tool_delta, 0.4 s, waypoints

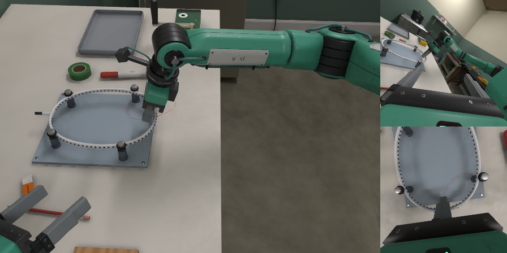R -99 640 660, -30 95 1, 3 0 100, 0. L -200 501 331, 56 7 82, 76 -44 -48, 110. Camera 1467, 0 72 70, 100 0 0

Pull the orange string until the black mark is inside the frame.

R506501500499504500501 L500500500500500500500
